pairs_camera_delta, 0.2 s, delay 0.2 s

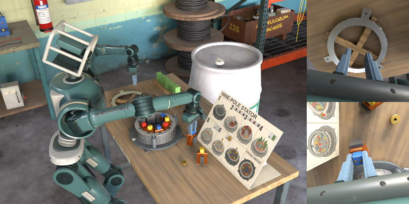R 195 147 1664, 5 85 53, -69 41 -60, 20. L -114 -127 2066, 5 85 52, -6 52 -85, 30. Base. Camera 1130, -5 -85 -53

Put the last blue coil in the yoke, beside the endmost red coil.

R: position x=-80 y=-83 z=+6 rotation rx=-0.5 ry=-8.5 rz=-5.5 grip=-20 | L: position x=-1 y=+0 z=+0 rotation rx=+0.0 ry=+0.0 rz=+0.0
